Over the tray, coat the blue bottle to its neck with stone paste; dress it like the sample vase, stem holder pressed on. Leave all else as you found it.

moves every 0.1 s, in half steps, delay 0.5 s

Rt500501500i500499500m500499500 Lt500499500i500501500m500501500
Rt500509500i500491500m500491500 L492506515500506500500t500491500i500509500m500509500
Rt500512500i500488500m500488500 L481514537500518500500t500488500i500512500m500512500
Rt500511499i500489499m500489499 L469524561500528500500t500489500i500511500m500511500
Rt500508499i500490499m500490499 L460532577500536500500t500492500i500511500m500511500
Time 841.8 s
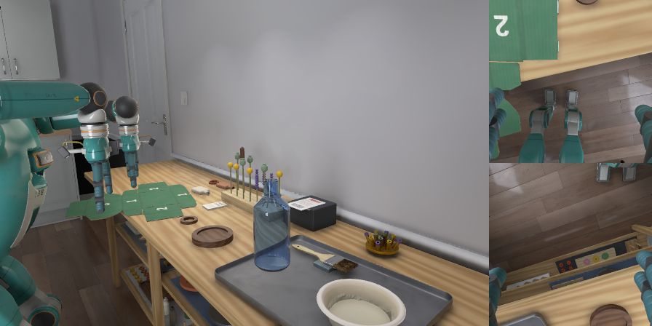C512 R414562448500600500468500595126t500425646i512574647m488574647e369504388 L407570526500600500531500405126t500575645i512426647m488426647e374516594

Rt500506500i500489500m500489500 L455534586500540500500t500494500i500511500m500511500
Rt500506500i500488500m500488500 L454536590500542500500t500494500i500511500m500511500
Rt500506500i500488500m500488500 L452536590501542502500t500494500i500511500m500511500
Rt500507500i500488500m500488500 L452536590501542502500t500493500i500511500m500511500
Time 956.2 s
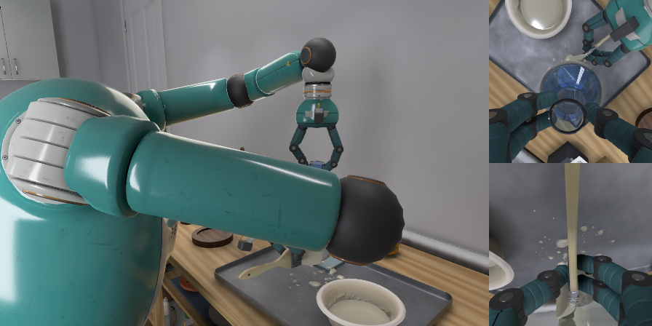C512 R526590423548582533450494587001t500492645i512511646m488511646e530535337 L540543434500600500401500511026t500521645i512479646m488478646e499501495

R496498507500510500500 L500498500498390500500
R496498507500510500500 L500496498498392500500t500469485m500525490
R494498509500510500500 L500496498498390500500
R494500507498510500500 L499498498498390500500i500522491
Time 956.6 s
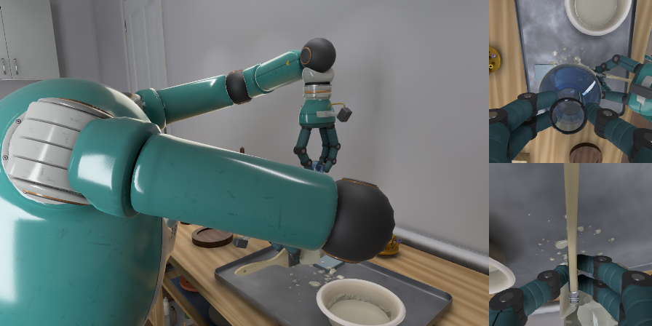C512 R525591424550582528458494591001t500492645i512511646m488511646e530538342 L540543434500600501424501436026t500521645i512479646m488478646e498498495

R496500507500510500500 L499496498498390500500e493482503
R496500509500510500500 L500496500498390500500
R496500507500510500500 L500496500498390500500
R496500507500510500500 L500498500498390501500
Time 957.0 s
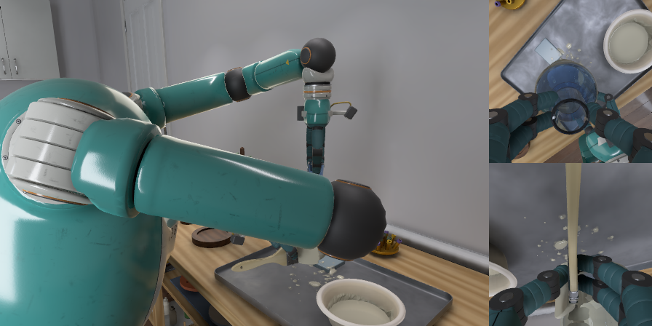C512 R524591426552582524465494594001t500492645i512511646m488511646e530539346 L540543434500600500494500400026t500522646i512480645m488479645e498496495

R496500507500510500500 L498496500500392502500
R496500509500510500500 L500498500500392500500
R496500507498510500500 L500496498498390500500
R496498509500510500500e497498524 L499496498498390500500e494480499
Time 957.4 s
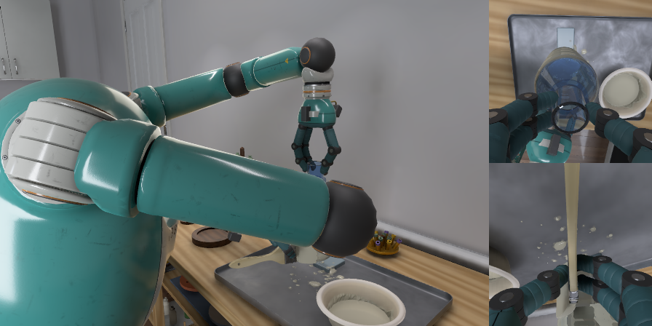C512 R523591427554582520473494596001t500492645i512511646m488511646e529541351 L540543434501600501569500427026t500522646i512480645m488479646e497493495

R496498509500510498500e498490524 L498498500500390500500
R498500508500510498500e498488524 L500496500500390500500
R498500508500512500500e499488522 L500498500498390501500
R496500507500510500500e498486524 L500498498498392500500
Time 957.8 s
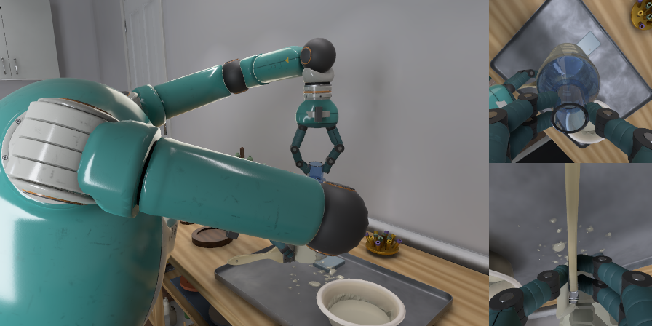C512 R523591429555582515481495598001t500492645i512511646m488511646e528542355 L540543434500600501600500499026t500522646i512480645m488479646e496491495

R498498510500510500500e499486522 L498496500498392500500
R498498510500510500500e499486522 L499496498498390501500
R498500510500510500500e499486522 L500496498498390501500
R498500508500510500500e499486520 L500498498498398501500t500471486i500525489m500527488
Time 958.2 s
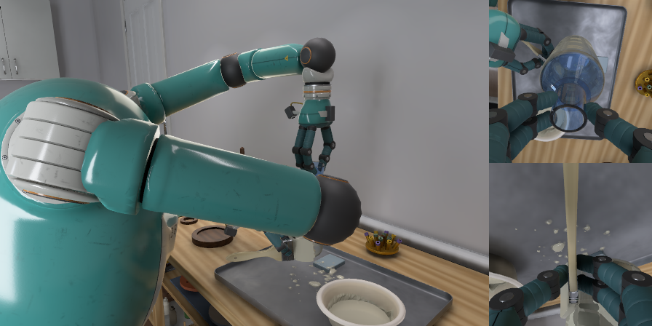C512 R522591430557582511489494599001t500492645i512511646m488510646e528541360 L540543434500600501569499572026t500522646i512480646m488478646e495487494

L500496500498434500500
hold
hold
hold
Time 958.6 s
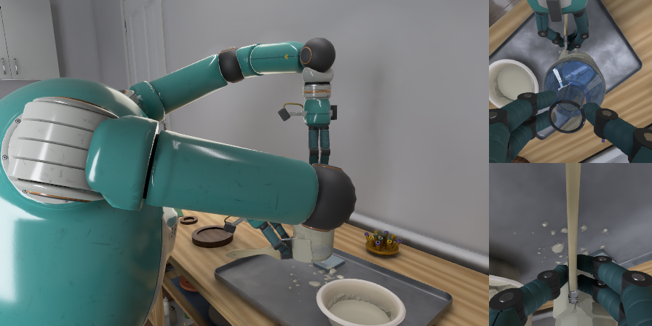C512 R522590432557582506497494600001t500492645i512511646m488510646e527538365 L540543434500600501496499600026t500521645i512479647m488477647e494483493

hold
hold
hold
hold
